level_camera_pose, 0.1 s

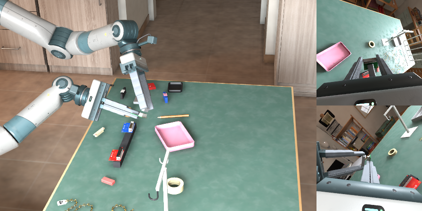R -107 878 1447, 92 21 -34, -36 81 -46, 0. L -71 851 1454, 24 75 -62, -27 -56 -79, 54. Camera 1042, -2 51 86, 100 4 0
R473720612592521466464581454000 L482713614524575438473444421054

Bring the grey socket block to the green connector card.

L482713613524575439475444421044
